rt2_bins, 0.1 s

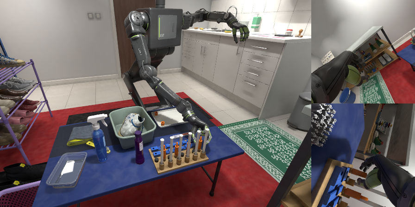R 621 -213 69, 56 -66 -50, 76 65 0, 28, tips 15 25 125, 24 68 125, 6 68 126, -10 40 66, -21 39 60. L 394 412 499, 36 -14 -92, -85 35 -39, 30, tips 15 -24 124, 21 -69 126, 4 -70 125, -13 -71 121, -27 -72 110. Base. Camera 980 -777 631, -70 54 -47, 61 79 0

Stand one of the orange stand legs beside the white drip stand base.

0 128 128 128 128 128 128 203 128 126 128 128 130 128 128 130 128 128 128 128 128 128 128 128 128 128 128 128 128 174 128 128 128 128 128 128 128 128 128 128 128 128 128 128 128 128 128 128
